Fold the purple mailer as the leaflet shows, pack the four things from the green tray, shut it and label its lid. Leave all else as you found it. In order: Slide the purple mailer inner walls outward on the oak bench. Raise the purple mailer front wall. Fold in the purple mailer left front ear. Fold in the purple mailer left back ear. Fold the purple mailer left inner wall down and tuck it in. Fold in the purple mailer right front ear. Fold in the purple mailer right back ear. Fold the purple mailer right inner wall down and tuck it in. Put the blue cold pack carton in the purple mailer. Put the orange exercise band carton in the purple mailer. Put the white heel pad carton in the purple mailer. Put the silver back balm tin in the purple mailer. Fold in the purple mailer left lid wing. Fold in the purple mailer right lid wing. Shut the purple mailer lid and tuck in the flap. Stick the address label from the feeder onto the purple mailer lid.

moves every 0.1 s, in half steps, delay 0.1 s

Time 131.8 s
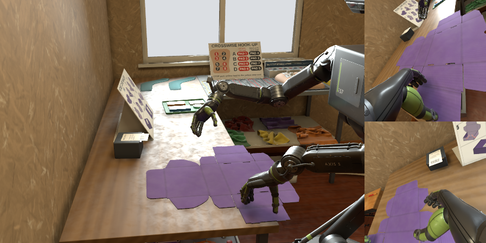C521 R527642600515550415408538506072t515503624i521591626m504591625r488591622l473591608e615625659 L564664497500600501571501430075t515504625i521415625m504414626r488415622l473415610e639592438

R539504502538462538500 L492496553500528500500t500487501i500506500m500502499l500500499
R540504502538462538500 L493496555500528500500t500498500i500501500m500501500e456504527
R542504501538462538500 L495496554500528500500t500490499
R542506499538462538500 L495496554500528500500t500492499i500498500
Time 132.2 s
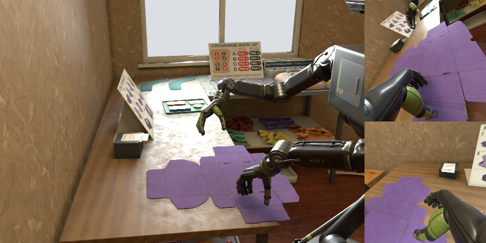C521 R536644601517576438402511486072t515503624i521590626m504591625r488591622l473591608e619623665 L562663508500600500555500417063t515498625i521422625m504419625r488419622l473417609e631594443

R542506499538462538500 L494496552500528500500t500490500
R542506499538462538500 L494496552500528500500t500492500i500504500m500503499
R544508500538462538500 L494496552500528500500t501478497i500513498m500507498
R551512500535468537500 L494496552501528502500t500498500i500499500m500499500
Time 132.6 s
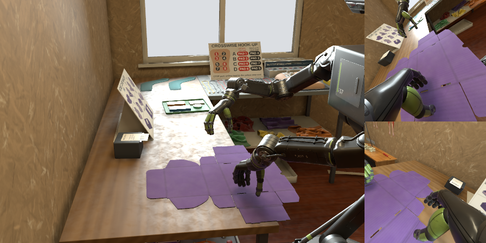C521 R544647602506594466409491459072t515503624i521590626m504591625r488591622l473591608e624621671 L560663520500600500536500407053t515489625i521421625m504420625r488419622l473417609e622596450

R557516500530476534500 L494496552501528502500
R571528500518492528500 L496500546500524500500
R587540501504508524500 L497502537500520500500
R595544501494518521500e609512525 L499508523500512500500
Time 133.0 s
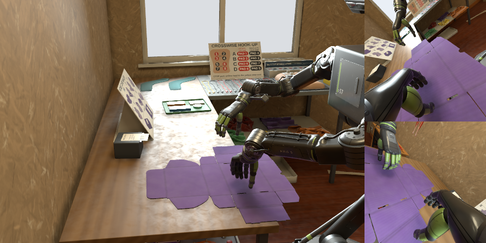C521 R555651603485598486422480441072t515503624i521590626m504591625r488591622l473591608e635620677 L559663531500600500517500401050t515485625i521420625m504420625r488419622l473417609e615599458

R592544499489522518500e610512515 L501512510
R587550495486522521500e623530491 L500514500
R579560491485516526500e648552456 L501514497
R573566485487512525500 L502514499
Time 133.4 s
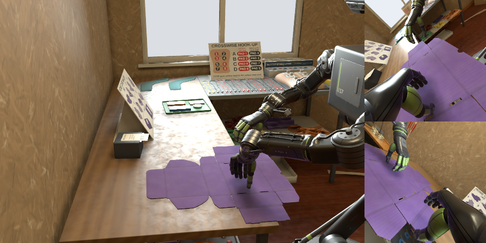C521 R574661604468593482418463456072t515503624i521590626m504591625r488591622l473591608e659624680 L558665534500600500511500401052t515486625i521420625m504420625r488419622l473417609e613601462

R557560462490510522500 L502512499
R540544434493506517500 L502512499
R522522407 L499510498
R513506393 L501514497
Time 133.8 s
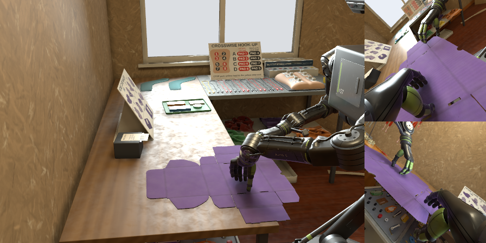C521 R585672596451584478423446465072t515503624i521590626m504591625r488591622l473591608e687637661 L559668534500600500511500401052t515487625i521420625m504420625r488419622l473417609e613602462

R509500386 L501520497e499502503
R507500399 L501524497
R502498442 Lt499499500
R501500483
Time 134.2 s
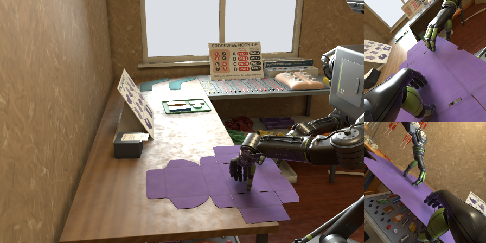C521 R588673573450584478423446466072t515503624i521590626m504591625r488591622l473591608e689646639 L558668535500600500511500401052t516488624i521421625m504420625r488419622l473417609e612602463

Li500499501
hold
Lt498498500i500498501
Lm500499501
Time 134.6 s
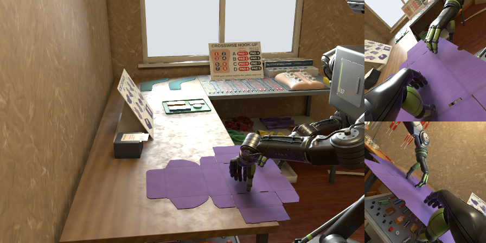C521 R588673571451584478423446466072t515503624i521590626m504591625r488591622l473591608e690647637 L558668535500600501511501401053t516488624i521421625m504420625r488419622l473417609e612602463

R496500501 L503524495t498497500i500497500
R494500502 Lm500499500
Li499497500
Lt497497500i499497500
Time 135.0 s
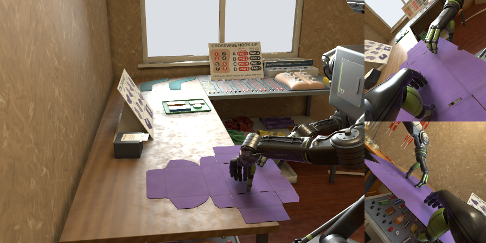C521 R588673571451584478423446466072t515503624i521590626m504591625r488591622l473591608e689647637 L558668535500600501511501401053t516488624i521421625m504419625r488419622l473417609e612602463

Li499497500
Lt497497500i499496500
R491490499501502497500
R484476497503506491500 Lt497497500
R481464494506510485500 Lm501501501
R481456494506514481500e452520476 Li500497501
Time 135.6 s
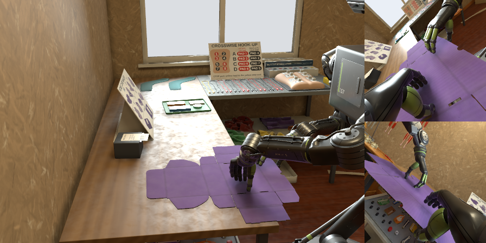C521 R587670570453586479421448467073t515502624i521590626m504591625r488591622l473591608e687648637 L558668534500600500511500401053t516487624i521420625m504419625r488419622l473417609e612602463

R477452493508514479500e431524476 Lt497496500
R468454493508514479500t500505501e412524470 Li500497501
R460458492508514479500t500506501e402522463 Lt496496500
R455464492505516477500t501508501e394514459
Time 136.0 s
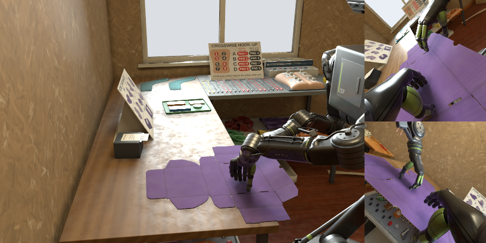C521 R583662570464593488412462472077t514498624i521590626m504591625r488591622l473591608e674653631 L558668535499600501512501401053t516487624i521420626m504419625r488419622l473417609e612602463

R449470491505516477500t502509501e392506460 L503524497497502499500t496496500
R446478490505516477500t503510501e393498461 Li501497500
R442488491503516478500t503510501e398490466
R443496493503516478500t503510501e407484474 Lm500501500
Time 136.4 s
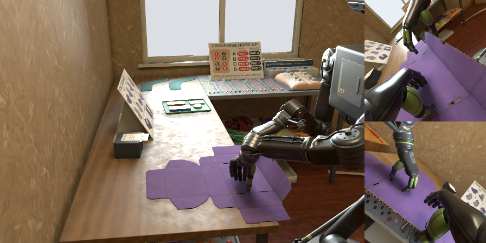C521 R575656568479598496404478481076t513500624i521590626m504591625r488591622l473591608e652654623 L558668534499600501511501401053t516487625i520420626m504419626r488419622l473417609e612602463

R444502495502512487500e421482490
R446508495501508496500t503510501e437482508 Lt495496500
R450516495t504510501e452484522 Li501497500
R453522497499502504500t504510501e463484527 Lm499501500
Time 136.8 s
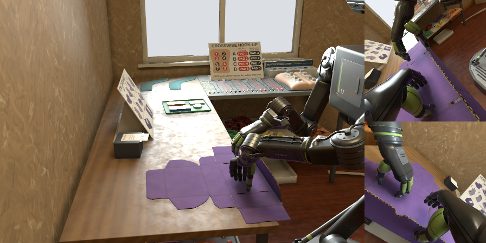C521 R564657567489599499401489488074t513501624i521590626m504591625r488591622l473591608e636651621 L558668534499600500512501401053t516487625i521419626m504419625r488419622l473417609e612602463

R465518497t504510501e478490522
R483510499t504509501 Li501498500
Rt504509501
Lt495496499
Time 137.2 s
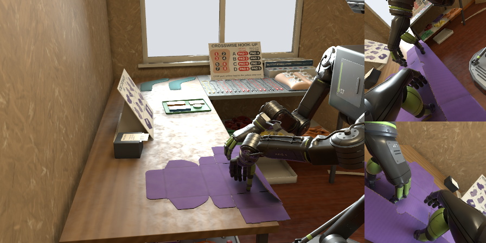C521 R558659566487599499401487489073t514502624i521590626m504591625r488591622l473591608e630648625 L558668535499600500512500401053t515487625i521419625m504420625r488419622l473417609e612602463

R494504500
Rt504510500 Li501499500
hold
R501500502t504499502i500511500m500511500r500510500l500509497 Li501500500
R518488505499500498500t505492501i500513500m500516500r500513500l500512495e494494521 Lt495495500
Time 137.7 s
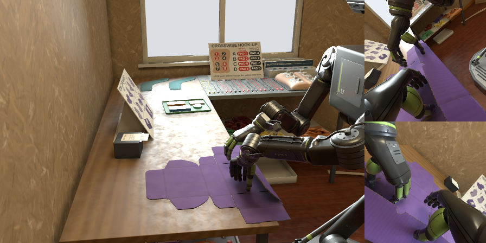C521 R558660566487599499401487489073t515502624i521590626m504591625r488591622l473591608e630648625 L558668535499600500512500401053t515487624i521419625m504420625r488419622l473417609e612602463

R533482504500498494500t504488499l500511495e487490525 Lm501500501
R532486502501498489500t502490497i500505498r500507499l499506497e491494511 Li500500501
R522496497501500485500t500493498e488496496 Li500501501
R508502491501502479500i500504499r500502500e469488489
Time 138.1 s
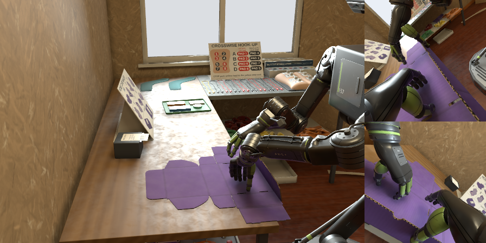C521 R564657567491600499401491488096t519490624i521602625m504606625r487605622l472603603e628647628 L558668535499600500512500401053t515487624i522419625m504420625r488419622l473417609e612602463

R498506486502500474500t498497499e454478488
R493506485504500473500t498500499e448472490 Li499501500
R493506485503500472500e450470489
R493506485501500472500t500503501e454470488
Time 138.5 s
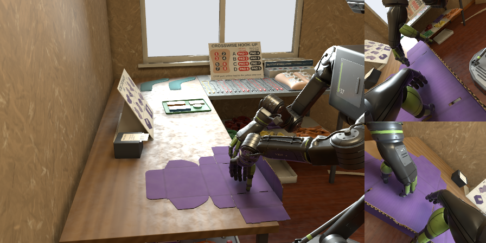C521 R566657564508600501401509488096t516484622i521606624m504607625r487607622l472604602e620643625 L558668535499600501512501401053t515487624i522419626m504420625r488419622l473417609e612602463

R500512487501500477500t500504502e465476497
R516530497t501504502e485488520
R527538504t501504501e507502527 Li499502500
R525534505
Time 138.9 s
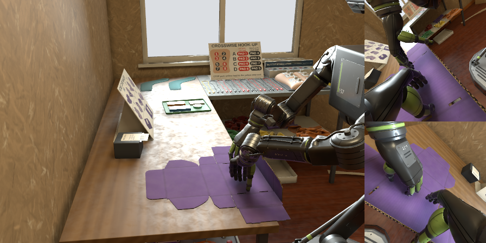C521 R567661562524597503404524488096t515486622i521606624m504607625r487607622l472604602e613638626 L558668535500600501511501401053t515487624i522419626m504420625r488419622l473417609e612602463

R515522501500500500500
R509516503 Lt496495499m500499500
R507516502t499501500
R509522503m500499500
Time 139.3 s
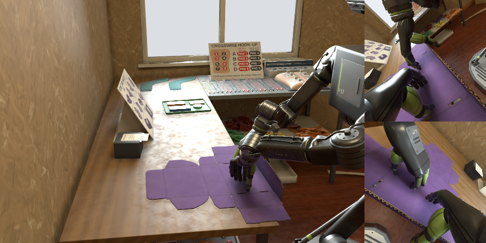C521 R571666563524597503404524488096t516489623i521606624m504607625r487607622l472604602e616640628 L558668535499600501511501401053t514487624i521419626m504420625r488419622l473417609e612602463

R509524503t499502500 Li499503500
R508524504m500497502
Rt500502500 Lt497495500
Rm500496503
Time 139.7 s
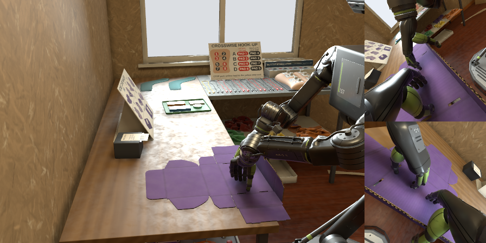C521 R572666562520598502403521488096t515491623i521606624m504609623r487607622l472604602e617641629 L558668535499600501511501401053t514487624i520419625m504420625r488419622l473417609e612602463

Rm500495503 Lt498495500
L500520494t498499500i500499500m500495500r500496500l500496500
Rm500494503 L502490480499498498500t498501500i500497500m500493500r500495500l500495500
L503450465501494497500t498502500m500492500
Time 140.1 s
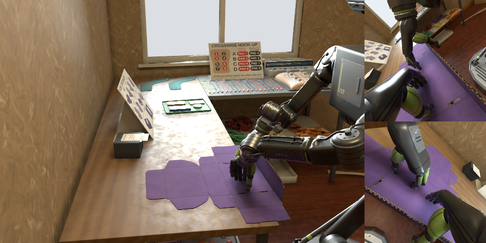C521 R572666562520598502403520488096t515492623i521606624m504608624r487607622l472604602e617641629 L559668534500600500511500401053t513486624i520418625m504417625r488417622l472414609e612602463

Rm500494503 L506428460509482495500t501505500i501497500m500497500
L514442458513468489500t503504500m500501500
L520466458518456486500t503503500
L520480460524450482500e557490448
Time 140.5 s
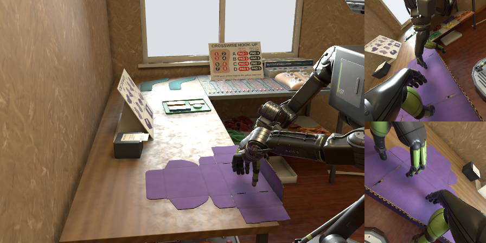C521 R571666562520598502403520488096t515491623i521606624m504606625r487607622l472604602e617641630 L561656525504600508528506404062t514490624i521415625m504413625r488414622l472412609e619597453

L522486459525448481500
Rt501501500 L522486457524448482500t500501500
Rm501496502 L524488458524448482500
L524488458524448482500
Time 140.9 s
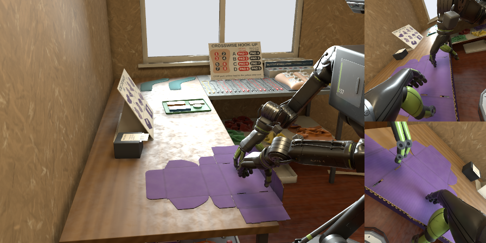C521 R571666562519598502403520488096t515492623i521606624m504607625r487607622l472604602e617641630 L566653517510595529564516425062t515491624i521415625m504414625r488414622l472412609e632595442

L524488458524448482500
Rm501495503 L525488460524448482500
L525488460524448482500
L525488460524448482500
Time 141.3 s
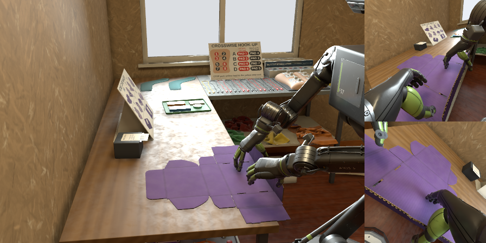C521 R571666562519598502403520488096t516492622i521606624m504607625r487607622l472604602e617641630 L571650508507587549589516458063t515492624i521415625m504414625r488414622l472412609e647592435

L524488465522452484500
Rm501495502 L524490469520456485500
L520492472518460486500
L524496475517462486500
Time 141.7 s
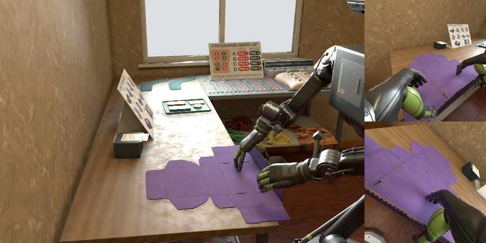C521 R571666562519598502403519488096t516492622i521606624m504607626r487607622l472604602e617641630 L576648501496578563599510494063t515492624i521415625m504414625r488414622l473412609e659586431

L527498481515466489500
L532502488512472492500
L537510498507482496500
L540516508504488499500
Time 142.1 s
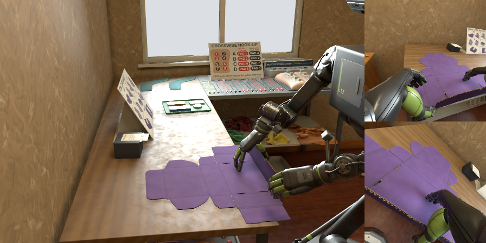C521 R571666562519598502403519488096t516492622i521606624m504607625r487607622l472604602e617641630 L582648497486572568598502517063t515492624i521415625m504414625r488414622l473412609e669584429

L541518510502490499500e528500501
L544520513502490499500e526504502
Rm501494501 L552528523501488502500
L557532534499486504500
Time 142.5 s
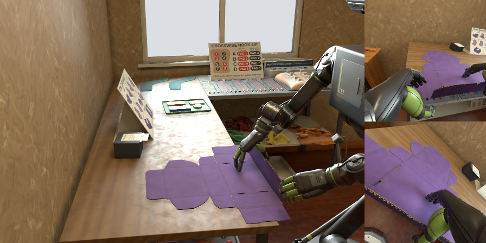C521 R571666562519598502403519488096t516492622i521606624m504607625r487607622l472604602e617641630 L591652499481571568597502525063t515492624i521415625m504414625r488414622l473412609e674584429

L543528553499482504500
L520528580499474504500
Rm501493503 L506524582499476503500
L501512548498486501500
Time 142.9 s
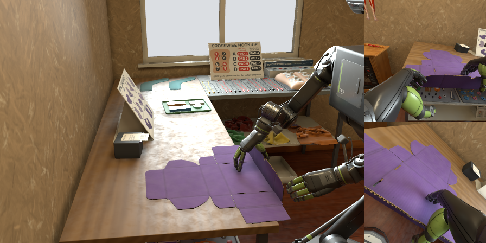C521 R571666562520598502403520488096t516492622i521606624m504607624r487607622l472604602e617641630 L598658512468570564592505540063t515492624i521415625m504414625r488414622l473412609e677597432

hold
hold
Rt499500500m501492503
hold
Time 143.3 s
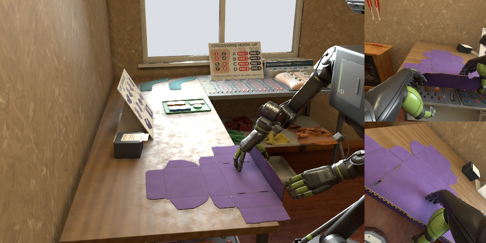C521 R571666562519598502403520488096t516492622i521606624m504607625r487607622l472604602e617641630 L598659515465571562590506543063t515492624i521415625m504414625r488414622l473412609e677607435

hold
L496500501
L494500502
hold
L499500503
hold
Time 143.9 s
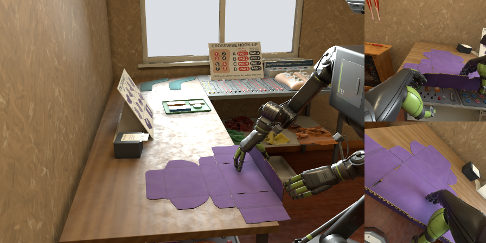C521 R571666562519598502403519488096t515492622i521606624m504607625r487607622l472604602e617641630 L598659515466571562590506543063t515492624i521415625m504414625r488414622l473412609e677607435

Rm501492503
Rt501500501
hold
Rm501491502
Rt501502500
hold
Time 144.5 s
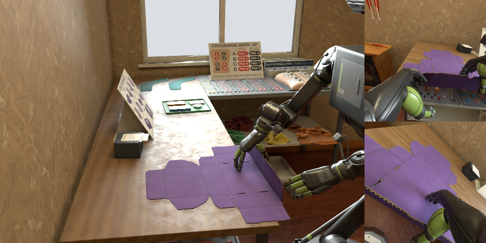C521 R571666562519598502403519488096t516490623i521606624m504607625r487607622l472604602e617641630 L598659515466571562590506543063t515492624i521415625m504414625r488414622l473412609e677607435

hold
Rt500501500
hold
hold
hold
hold
Rt499500500
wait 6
Rt501500500m500492503
hold
R509522503 L498500501t500497500i500502500m500502500r500502500l500502500
R514498504 L498492469500510500500t500495500i500505500m500505500r500505500l500505500
R520462504 L497480427501522497500m500505500
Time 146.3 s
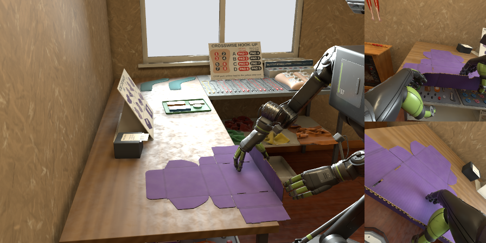C521 R572666562520598502403520488096t516492622i521606624m504607626r487607622l472604602e617641630 L598659515466570563590506542060t515490624i521416625m504415625r488415622l473414609e677607435

R516436503 L482472420502526493500t500493500i500503500m500502500
R509428501499498496500t499497501m500504498 L462468441502522493500t500499500m500501500
R503440501499494498500m500507498 L447466460501516496500m500501500
R496460501499490503500t499497500m500506498 L448470477501510497500
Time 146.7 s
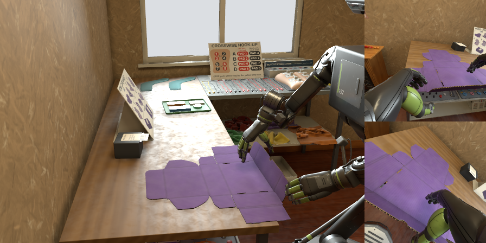C521 R575654563523597503404523487096t515489623i521606624m504602627r487607622l472604602e614639627 L593654500480571568596502527052t515485624i521419625m504419625r488419622l473417609e676586429

R491478499497486505500t500499500m500503499 L449474487503504497500
R491486499497484505500 L453478492503502497500
R491488499497484505500 L453478492503502495500
R484490497496478508500 L442480491509496489500
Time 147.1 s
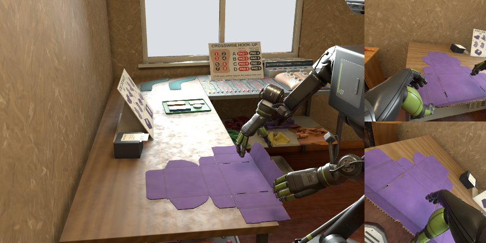C521 R573649562520598504405520477096t515488623i521606624m504606625r487607622l472604602e611636627 L582649497484570570597499523052t515487624i521420625m504420625r488419622l473417609e672586429

R477494495494468513500 L428482492518486479500
R473496494492462515500e497486535 L418484493526478470500
R471496495493456517500 L410486494532470464500
R470500493493456517500 L404486496536466461500e427534522
